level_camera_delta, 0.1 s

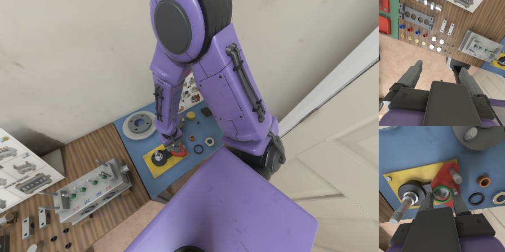R -84 594 277, 0 100 0, 81 0 59, 47. L -565 280 -121, 0 100 0, 70 0 72, 94. Base. Head -46 56. Camera 659, 0 83 56, 100 0 0

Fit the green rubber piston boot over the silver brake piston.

R500504499500500500490 L500500500 B500500500 E501500
